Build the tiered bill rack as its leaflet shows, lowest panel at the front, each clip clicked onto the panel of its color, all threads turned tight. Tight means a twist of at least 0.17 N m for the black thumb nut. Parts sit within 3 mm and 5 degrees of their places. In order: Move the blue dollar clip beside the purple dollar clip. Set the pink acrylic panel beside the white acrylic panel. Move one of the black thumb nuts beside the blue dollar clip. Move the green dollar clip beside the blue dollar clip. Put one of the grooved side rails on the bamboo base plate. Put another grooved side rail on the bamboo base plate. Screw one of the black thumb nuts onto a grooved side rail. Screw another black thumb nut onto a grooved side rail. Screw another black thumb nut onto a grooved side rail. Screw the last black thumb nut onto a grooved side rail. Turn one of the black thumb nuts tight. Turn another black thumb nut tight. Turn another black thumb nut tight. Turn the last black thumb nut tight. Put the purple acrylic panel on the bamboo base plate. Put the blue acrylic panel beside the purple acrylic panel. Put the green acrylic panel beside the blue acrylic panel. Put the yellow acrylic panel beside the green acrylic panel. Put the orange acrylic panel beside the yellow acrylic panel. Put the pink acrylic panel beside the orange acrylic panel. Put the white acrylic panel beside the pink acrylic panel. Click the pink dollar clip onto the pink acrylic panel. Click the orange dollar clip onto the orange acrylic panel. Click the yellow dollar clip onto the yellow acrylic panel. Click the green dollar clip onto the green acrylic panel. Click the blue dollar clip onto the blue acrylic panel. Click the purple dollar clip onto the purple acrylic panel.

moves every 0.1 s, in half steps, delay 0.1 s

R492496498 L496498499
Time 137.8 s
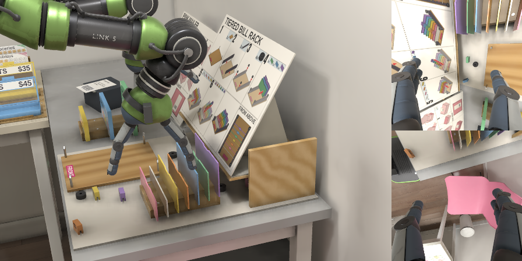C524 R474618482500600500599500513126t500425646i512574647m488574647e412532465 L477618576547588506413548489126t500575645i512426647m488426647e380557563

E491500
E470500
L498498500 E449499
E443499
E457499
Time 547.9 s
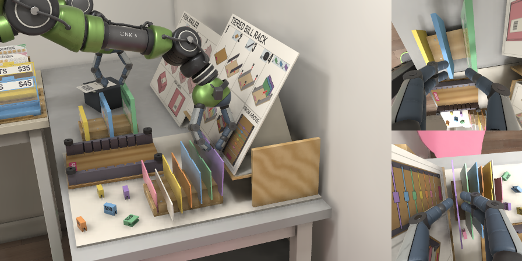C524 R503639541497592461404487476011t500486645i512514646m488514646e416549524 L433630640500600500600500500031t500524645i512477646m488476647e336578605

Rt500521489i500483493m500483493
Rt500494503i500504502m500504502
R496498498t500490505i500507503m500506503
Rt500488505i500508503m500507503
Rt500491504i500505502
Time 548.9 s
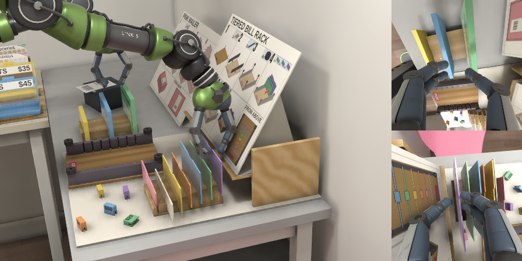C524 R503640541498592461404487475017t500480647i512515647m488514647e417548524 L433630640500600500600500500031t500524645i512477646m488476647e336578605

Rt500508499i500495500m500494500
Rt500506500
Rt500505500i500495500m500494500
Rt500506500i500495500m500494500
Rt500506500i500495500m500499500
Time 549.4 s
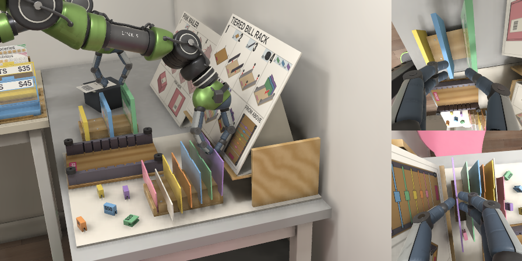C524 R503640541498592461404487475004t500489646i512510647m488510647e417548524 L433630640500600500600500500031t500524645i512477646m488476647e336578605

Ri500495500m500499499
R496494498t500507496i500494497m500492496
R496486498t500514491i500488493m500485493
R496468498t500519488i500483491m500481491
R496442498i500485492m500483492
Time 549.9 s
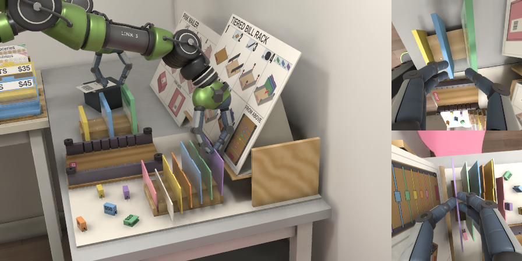C524 R503639541497592461404487476000t500492645i512508647m488508647e417549524 L433630640500600500600500500031t500524645i512477646m488476647e336578605

R496414498502502500500i500485493m500483492
R496390498506508499500
R492382501508512499500
R485388506508512499500
R471410523506508499500
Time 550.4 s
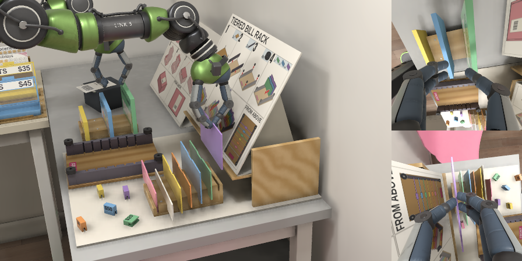C524 R503619541497593464403489479000t500493645i512507646m488507646e409557520 L433630640500600499600500500031t500524645i512477646m488476647e336578605

R453440541500500500500
R432466562496494500500
R414484576494492501500
R402492589496492501500
R396496592
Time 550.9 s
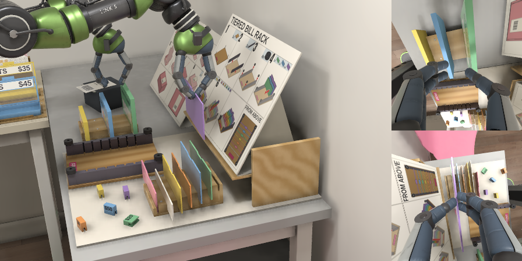C524 R490608553498593464403489478000t500493645i512507646m488507646e400562524 L433630640500600500600500500031t500524645i512477646m488476647e336578605

R396500594
R396506592
R400518591502502500500
R407536583
R419560573502502498500
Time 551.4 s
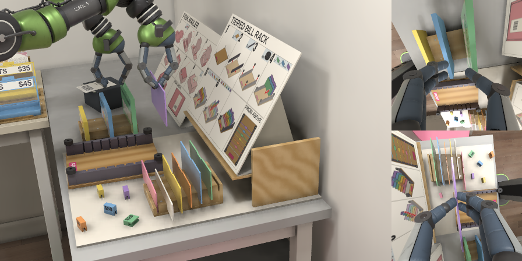C524 R470609571498593464403489477000t500493645i512507646m488507646e391564528 L433630640500600500600500500031t500524645i512477646m488476647e336578605

R434582558502502498500
R450596542
R467598526504502500500
R480584514
R489562507
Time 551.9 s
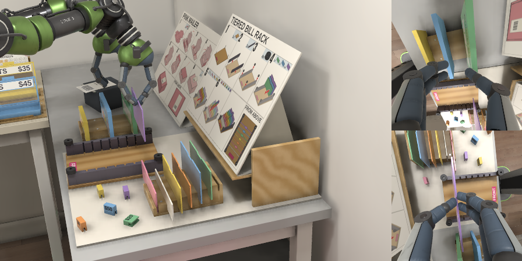C524 R456629584498593465403490478000t500493645i512507646m488507646e386564533 L433630640500600499600500500031t500524645i512477646m488476647e336578605

R496538501
R498520500
R498508498
hold
hold
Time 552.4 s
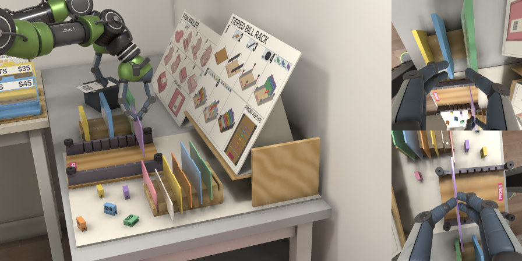C524 R455636585498594465403490478000t500493645i512507646m488507646e386564534 L433630640500600499600500500031t500524645i512477646m488476647e336578605

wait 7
Ri500484492
R499500496
R499504492504502500500
R499506490
R499508492504502502500
R499506496
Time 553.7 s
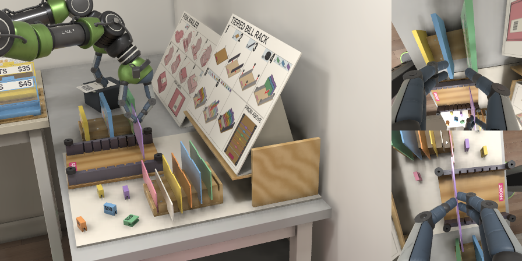C524 R455637584497594467403490479000t500493645i512507646m488507646e386564533 L433630640500600499600500500031t500524645i512477646m488476647e336578605

R498506498502500500500
R498506498
R499508496
R499506496
R499504494
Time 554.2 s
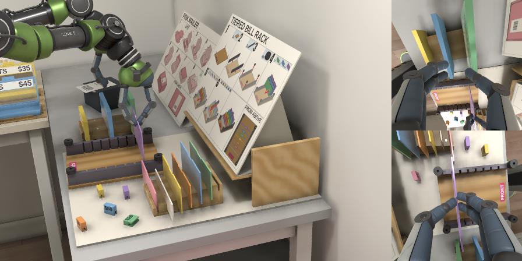C524 R455639584497595468403490479000t500493645i512507646m488507646e386564533 L433630640500600499600500500031t500524645i512477646m488476647e336578605

hold
R499500494
R500500498498500500500
R498504500496500500500
R498504502
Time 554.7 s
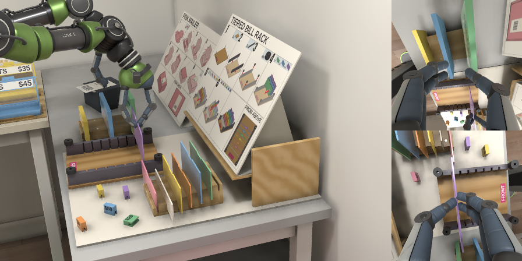C524 R455640584497594467403489479000t500493645i512507646m488507646e387564533 L433630640500600499600500500031t500524645i512477646m488476647e336578605

R496506501496500500500
R498506502496500498500
R498504502496500498500
R498502502
R498500500
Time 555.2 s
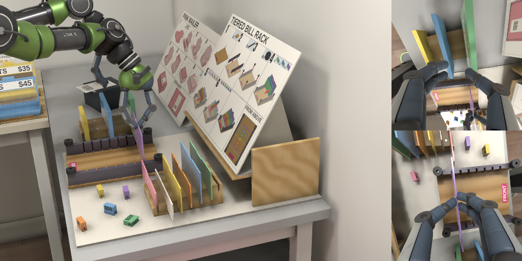C524 R455641584498593464403490479000t500493645i512507646m488507646e387563535 L433630640500600499600500500031t500524645i512477646m488476647e336578605

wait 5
R499498496
hold
hold
hold
R498502498
R498506498
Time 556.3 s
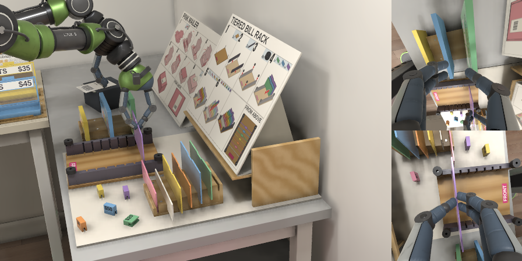C524 R455642584498593464403490479000t500493645i512507646m488507646e388562536 L433630640500600499600500500031t500524645i512477646m488476647e336578605

R500510498
R500512498
R498514498
R498514498500500500500
R498512498
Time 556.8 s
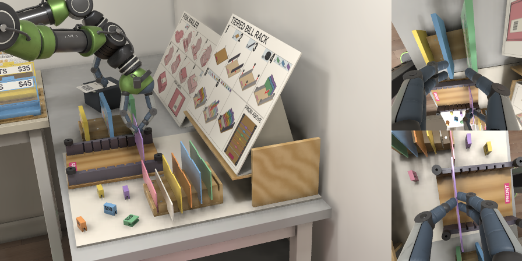C524 R455644584498593464403490479000t500493645i512507646m488507646e388562537 L433630640500600499600500500031t500524645i512477646m488476647e336578605

R498510498
R498508498
hold
hold
hold
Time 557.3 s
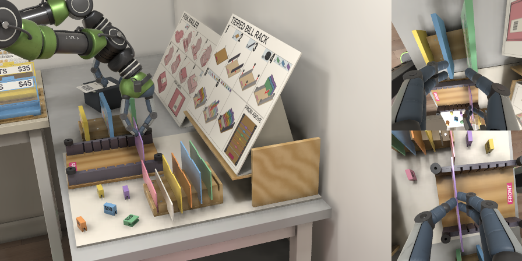C524 R455647584498593464403490479000t500493644i512507646m488507646e389560538 L433630640500600499600500500031t500524645i512477646m488476647e336578605

Rt500513494i500487494m500487495 Lt500505501i500495500m500495500
R498496498t500505498i500495498m500496498 Lt500514501i500487500m500487500
R498488498t500499500i500501500m500501500 L498500498502498500500t500521500i500479500m500479500
R499476496t500498500i500502500m500502500 Lt500526500i500474500m500474500
R506460487500500498500t500497500i500503500m500503500 Lt500528500i500472500m500472500
R515448474503500494500t500496500i500504500m500504500 Lt500525500i500472500m500474500
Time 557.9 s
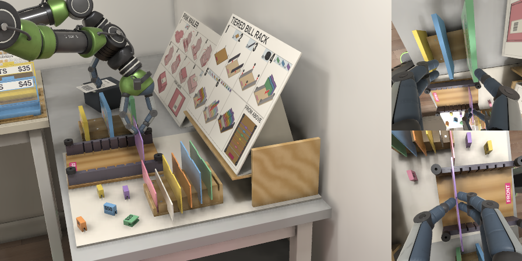C524 R455644584498593464403490479002t500490645i512509646m488509647e389561537 L433630640500600500600500501076t500547646i512454647m488454647e336578605

R532446452504498486500t500495500i500504500m500505500 Lt500521500i500479500m500477499
R545454429504498480500 Lt500515499i500485499m500484499
R562470407505498476500i500502500
R571482394507498473500 Lm500497500
R576492386508498471500i500501500 L498498498
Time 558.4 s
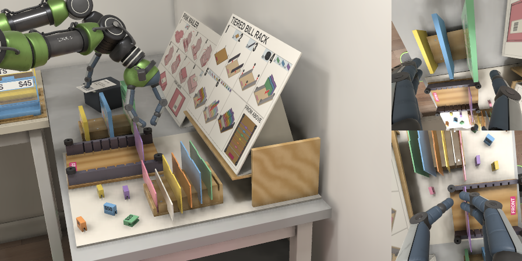C524 R465635571509594467402502478011t500485645i512513646m488514647e384568526 L433630640500600500600500501126t500574645i512427646m488426646e336578605

R576494386508496469500
R576494386508496469500
R574496390508496469500
R567498399507498473500
R557502416505498476500
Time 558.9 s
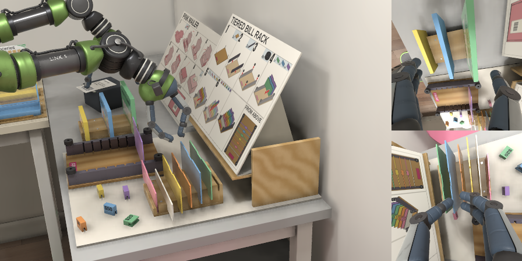C524 R484634545533591474407527477012t500485645i512514646m488514647e377575509 L433630640500600500600500501126t500575645i512426646m488426647e336578605

R540508440504498484500
R523512462501498490500
R510512481501500494500
hold
R500504498
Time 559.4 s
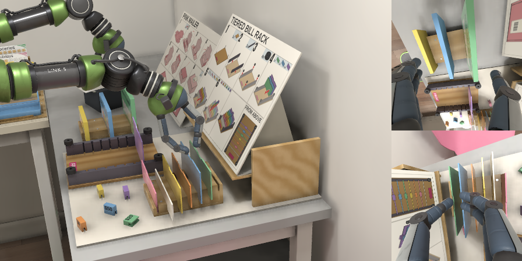C524 R490636537540589476409535477012t500485645i512514646m488514647e377575506 L433630640500600500600500501126t500575645i512426646m488426647e336578605

hold
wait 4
R498498500
R498498502
hold
hold
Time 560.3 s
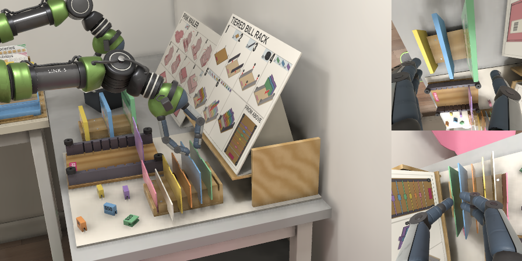C524 R490636537540588476409535477012t500485645i512514646m488514647e377575506 L433630640500600500600500501126t500575645i512426646m488426647e336578605

hold
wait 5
R496506498
R492514497
R492522497
R492526497
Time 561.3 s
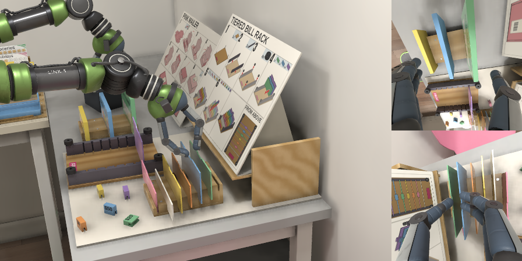C524 R490639537540588476409535477012t500485645i512514646m488514647e377575506 L433630640500600500600500501126t500575645i512426646m488426647e336578605

R494528497
R496524498
R498518498
R498512498
R498508498
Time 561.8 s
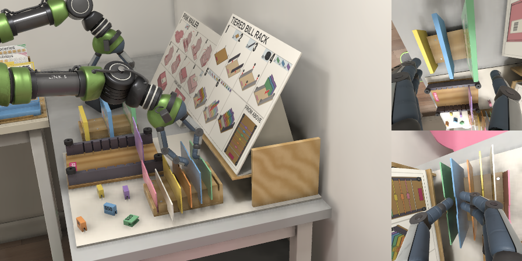C524 R489643537540588476409535477012t500485645i512514646m488514647e378575506 L433630640500600500600500501126t500575645i512426646m488426647e336578605

hold
R498500500
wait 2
Rt500503500i500496500m500495499
R500498500t500504500i500495500m500494499
Rt500504500m500494500
Rt500504500i500495500m500495500
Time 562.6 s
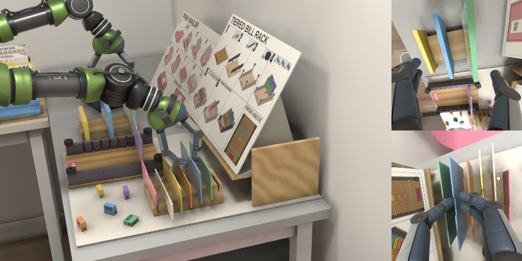C524 R489644537540588476409535477008t500487645i512512647m488511646e378575507 L433630640500600500600500501126t500575645i512426646m488426647e336578605

Rt500499500i500495500m500501500
R498498498500500502500t500499500i500495500
R500496498497500506500t500505498i500498499m500495498
R502492498497500512500t500513494i500493496m500489496
R502488500493500523500t500520490i500488493m500483493
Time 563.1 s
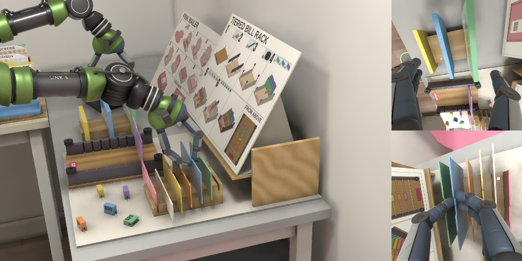C524 R489644537538589475408533477002t500489645i512506647m488509646e379575507 L433630640500600500600500501126t500575645i512426646m488426647e336578605

R504484500490500533500t500519490i500486492m500483492
R504480502489500539500
R504480502489500541500
R504478502489500539500
R502478502492500533500
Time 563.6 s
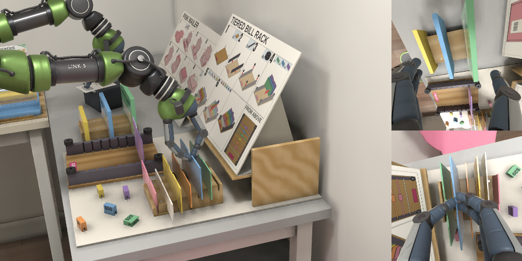C524 R490641537514594468403507475000t500492644i512506645m488507646e391570512 L433630640500600500600500501126t500575645i512426646m488426647e336578605

R500472500495500522500
R498464498
R498440498500502504500t500515493i500485493
R498412498502504500500
R496384501508510499500
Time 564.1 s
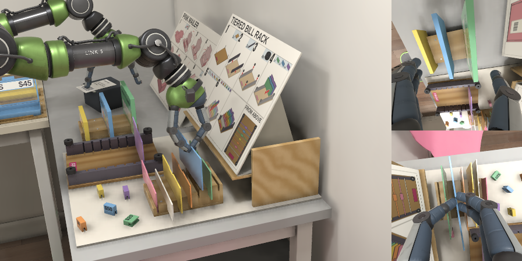C524 R490633537502594465403493476000t500492643i512506646m488507646e394568514 L433630640500600500600500501126t500575645i512426646m488426647e335578605

R491370507512512497500
R475376523508510499500
R459392541
R437418567498498502500
R421442587496494501500
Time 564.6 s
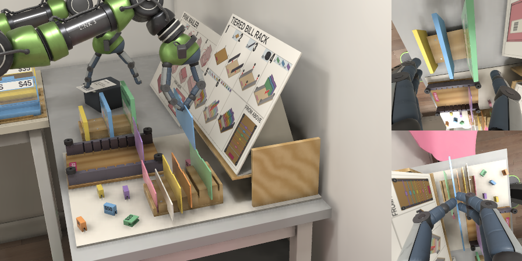C524 R486608542502596471402496481000t500492643i512506646m488507646e392569515 L433630640500600500600500501126t500575645i512426646m488426647e335578605

R407466601494492501500
R402484607
R400500609
R403516605
R410542596
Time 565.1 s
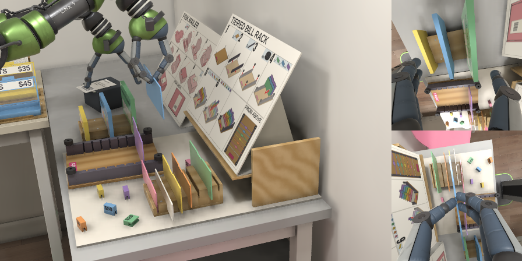C524 R466602564503595468403495477000t500492643i512506646m488507646e384570522 L433630640500600500600500501126t500575645i512426646m488426647e336578605

R421570585502502500500
R435600569504502500500
R452620550i500485492m500484492
R468624530
R480614518
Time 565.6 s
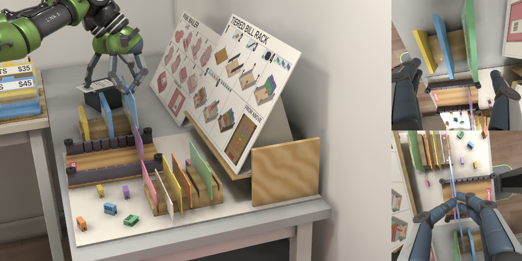C524 R451621581502595468402495478000t500492643i512506646m488507646e379570526 L433630640500600500600500501126t500575645i512426646m488426647e336578605

R489588509
R494562503
R498534500
R498518498
hold
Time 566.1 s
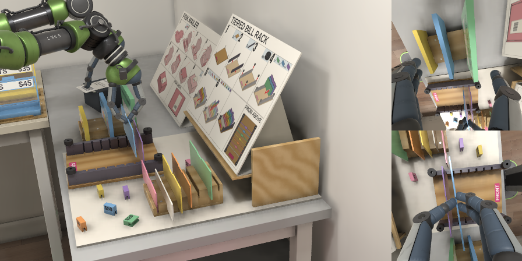C524 R449637583502595469402495478000t500492643i512506646m488507646e380569528 L433630640500600500600500501126t500575645i512426646m488426647e336578605

hold
R498498498
hold
Rt500514494m500483491
hold
hold
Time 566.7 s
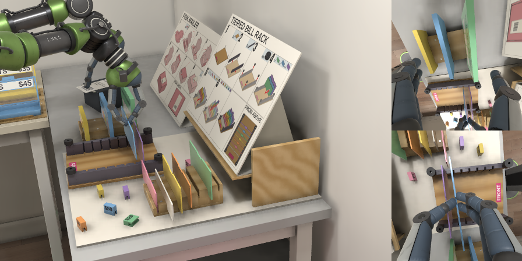C524 R449638583502595469402495478000t500492644i512506646m488506646e380569528 L433630640500600500600500501126t500575645i512426646m488426647e336578605

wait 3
R498500498502502500500
R500500498502504502500
R500502498500506504500
R500502498499506506500
R498504498
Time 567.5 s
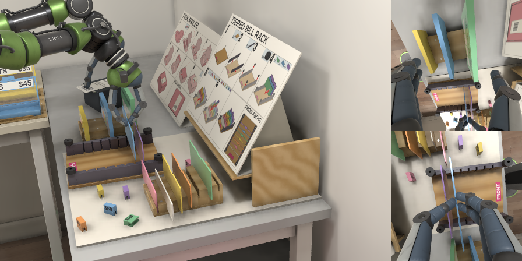C524 R449639583499595469402493481000t500492644i512506646m488506646e381568529 L433630640500600500600500501126t500575645i512426646m488426647e336578605

R498506498
R498506500500502500500
R498506498
R498506498
R499506496
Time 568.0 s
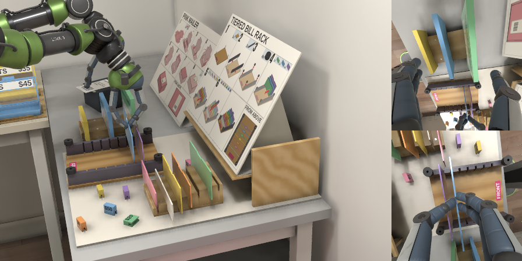C524 R449640583498595469402492483000t500492644i512506646m488506646e382568530 L433630640500600500600500501126t500575645i512426646m488426647e336578605

hold
R501502494
hold
R499502496498500500500
R498502498
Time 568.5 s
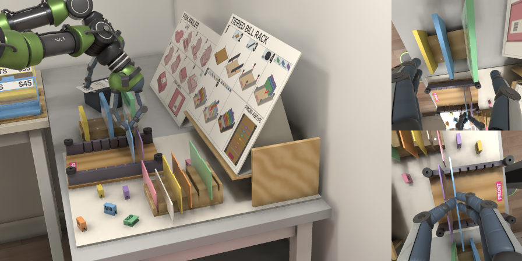C524 R449641582498595469402492483000t500492644i512506646m488506646e382568530 L433630640500600500600500501126t500575645i512426646m488426647e336578605

R498504500496500500500
R498506502496500498500
R498506504496500498500
R498506502496500498500
R498504502
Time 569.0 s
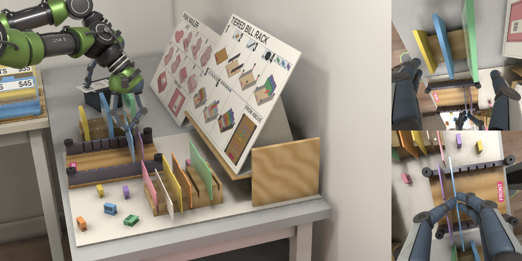C524 R449643583499594466402493483000t500492644i512506646m488507646e382566532 L433630640500600500600500501126t500575645i512426646m488426647e336578605

R498502500498500500500t500514494m500482490
hold
hold
R498498498
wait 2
R498502498502500496500
R496506498503500488500
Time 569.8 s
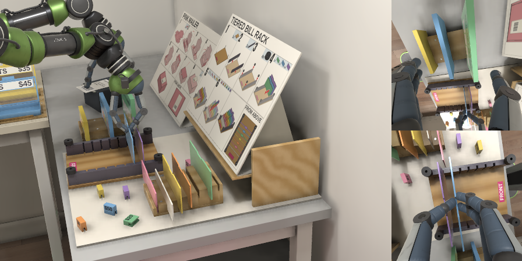C524 R449643583499594465402493483000t500492644i512506646m488506646e383566533 L433630640500600500600500501126t500575645i512426646m488426647e336578605

R494510497505500478500
R494510497508500469500
R492514497509500461500
R492516497511500457500
R492516497511500459500
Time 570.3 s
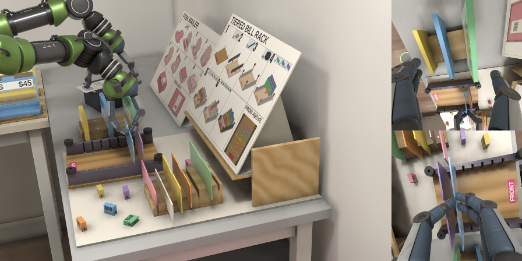C524 R449646583518594470402513483000t500491644i512505645m488507646e376570527 L433630640500600500600500501126t500575645i512426646m488426647e336578605

R495512495508500465500
R494508497507500473500
R496506498504500482500i500488494
hold
hold
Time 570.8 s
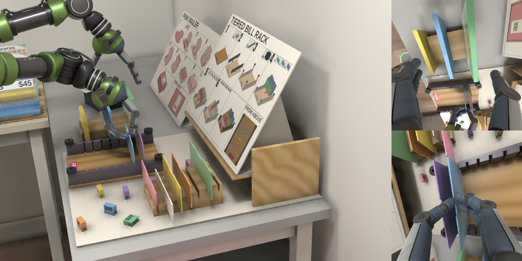C524 R448648583537589475407534484000t500490645i512504645m488507646e372572524 L433630640500600500600500501126t500575645i512426646m488426647e336578605

hold
R497498496t500512495i500492496m500485493
R495496495t500504498i500497499m500495498
R495490495t500499500i500501500m500501500
R497478496t500498500i500502500m500502500
R499456496t500498500i500504500m500504500
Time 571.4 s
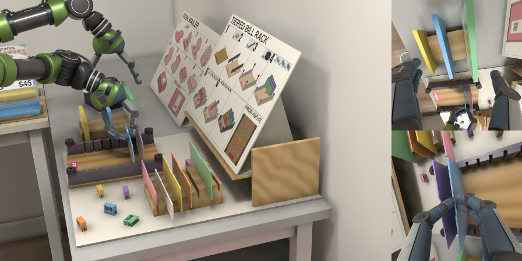C524 R448648583538589475408535484001t500488646i512504645m488508646e371573523 L433630640500600500600500501126t500575645i512426646m488426647e336578605

R503434492t500498499i500504500
R519426480500500502500t500498500i500506501m500504500
R537430464497498506500i500506501
R561448443497498512500i500505501m500503500
R582470423494496515500m500502501
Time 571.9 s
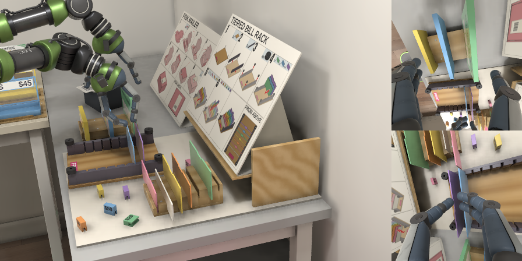C524 R452634579536590474407533484009t500486645i512511646m488512646e370575518 L433630640500600500600500501126t500575645i512426646m488426647e336578605

R598488411494496519500i500502501
R604498404494494519500
R607502402494494519500
R607504400494494519500
R607502402496494520500
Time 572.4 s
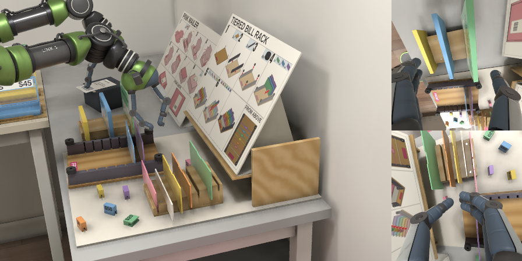C524 R473633560524593471404518479011t500485645i512514647m488514647e380573515 L433630640500600500600500501126t500575645i512426646m488426647e336578605

R602504404496496520500
R591506414496496518500
R575510429496496514500
R550512452497496508500
R528512471498498504500
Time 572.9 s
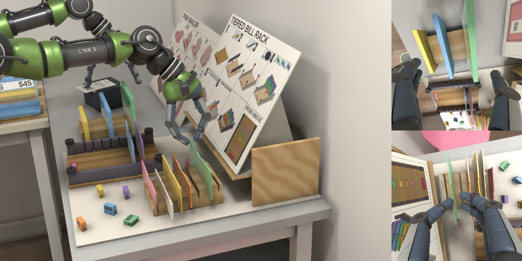C524 R492634542512594469403504476011t500485645i512514647m488514647e393568515 L433630640500600500600500501126t500575645i512426646m488426647e336578605

R510510487
R501508494
R498504500500500500500
R498500500
hold
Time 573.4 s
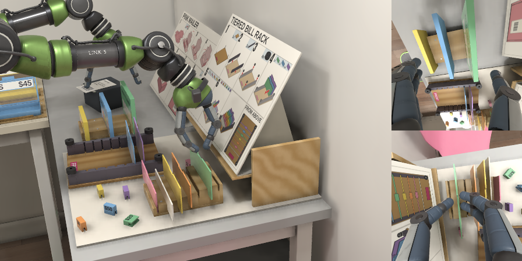C524 R496637539510594468403502475011t500485645i512514647m488514647e397566515 L433630640500600500600500501126t500575645i512426646m488426647e335578605

hold
hold
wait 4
R500502500500500502500
R500506500499500506500
R500514500497500510500
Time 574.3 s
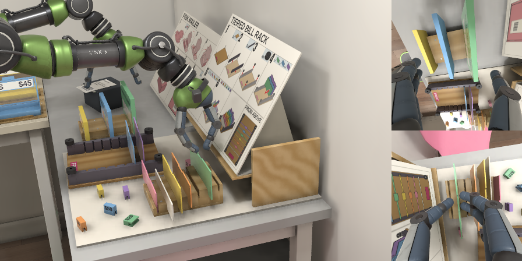C524 R496637539510594468403501475011t500485645i512514647m488514647e397566515 L433630640500600500600500501126t500575645i512426646m488426647e336578605

R498520498497500512500
R498520498497500512500
R496520498
R496518500
R496518500
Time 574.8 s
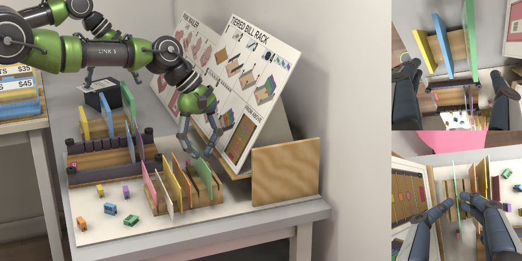C524 R496642539503594466403494475011t500485645i512514647m488514647e403562517 L433630640500600500600500501126t500575645i512426646m488426647e335578605

R498514500
R498510500500500500500
hold
hold
hold
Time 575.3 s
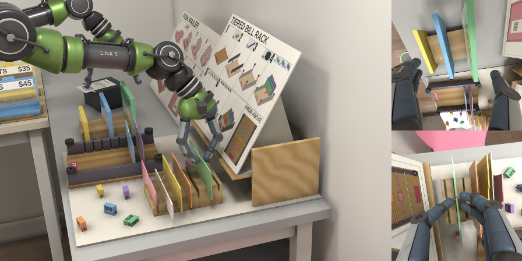C524 R496644539502594465403493475011t500485645i512514647m488514647e404561518 L433630640500600500600500501126t500575645i512426646m488426647e335578605

R498498498t500504500i500496500m500495500
Rt500505500i500495500
Rt500505500i500495500m500494500
Rt500505500i500494500m500494500
Rt500505500i500494500m500494500
R498490500t500504498i500497498m500497498
